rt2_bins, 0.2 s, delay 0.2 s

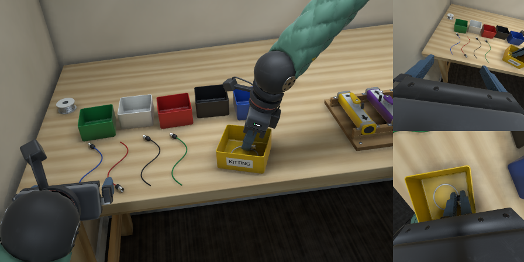R 561 -373 21, 31 2 -95, 26 -96 6, 10. L 695 35 174, 56 -67 -49, -79 -61 -8, 110. Camera 224 363 635, 45 -69 -57, -87 -49 -9

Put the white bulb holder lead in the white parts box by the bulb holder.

0 128 128 139 128 128 128 254 128 128 128 128 128 128 0
